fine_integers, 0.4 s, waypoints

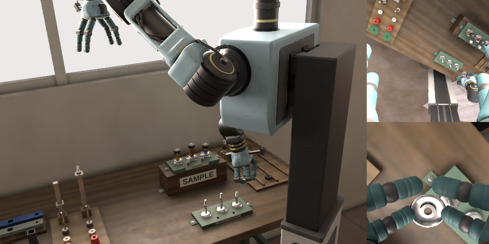R 152 -136 101, -28 -11 -95, -26 97 -3, 7, tips 19 -12 106, 19 11 106, -19 21 110, -19 -21 110. L 559 115 606, 0 0 -100, 0 -100 0, 112, tips 19 66 131, 19 -66 131, -19 -66 131, -19 66 131. Base. Camera -323 847 777, 57 -73 -37, -80 -59 -5
15247,-13629,10133,3649,-28158,1044,698,1857,-1172,10622,1857,1146,10595,-1857,2096,10976,-1857,-2129,10971,55915,11542,60622,-31399,6,36,11170,1857,6610,13104,1857,-6609,13104,-1857,-6609,13104,-1857,6612,13102,0,0,0

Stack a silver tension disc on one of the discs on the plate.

16043,-9353,9148,3699,-28393,480,672,1857,-1159,10613,1857,1170,10600,-1857,1185,10479,-1857,-1152,10444,55908,11585,60618,-31403,6,25,11170,1857,6610,13104,1857,-6609,13104,-1857,-6609,13104,-1857,6613,13102,-20,17,-2
